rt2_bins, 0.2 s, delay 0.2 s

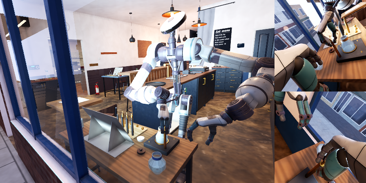R 565 216 879, 4 2 -100, 88 47 5, 9, tips 19 42 153, 34 73 154, 8 71 153. L 569 432 892, 13 -23 -96, -47 84 -26, 68, tips 21 -14 153, 34 -102 155, 9 -102 154. Base. Camera 1310 657 1338, -73 -65 -22, -65 76 -6

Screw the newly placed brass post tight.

0 128 128 128 128 128 128 217 128 128 128 128 128 128 128 128 128 128 128 128 128 128 128 109 128 128 128 128 128 128 128 128 128 128 128 128
